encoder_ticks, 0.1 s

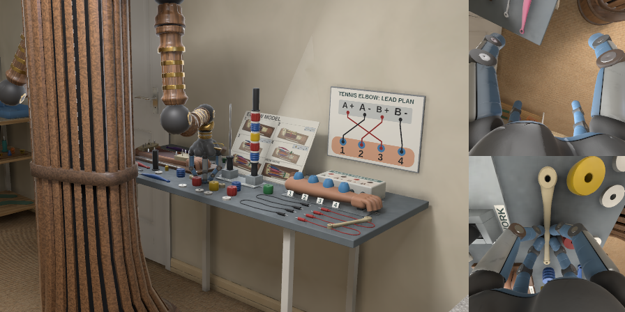R joints -31 -15 21 104 5 -89 -104, 426 -216 19, 0 0 -100, -43 90 0, 20, tips 0 -19 180, 20 0 180, 0 20 180, -20 0 180. L joints -68 -29 87 111 35 -102 42, 463 520 199, 9 -7 -99, -64 -77 -1, 195, tips 0 110 179, 110 0 179, 0 -110 179, -110 0 179. Torso joints 592. Base. Camera -1783 -1255 706, 90 37 -23, 38 -92 1
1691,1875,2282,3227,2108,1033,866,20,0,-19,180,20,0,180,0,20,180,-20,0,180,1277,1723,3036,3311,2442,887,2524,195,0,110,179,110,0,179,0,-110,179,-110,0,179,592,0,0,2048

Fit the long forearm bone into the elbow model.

1691,1875,2282,3223,2108,1036,866,3,0,-14,176,12,0,174,0,12,174,-12,0,174,1277,1723,3036,3311,2442,887,2525,195,0,110,179,110,0,179,0,-110,179,-110,0,179,591,0,0,2048
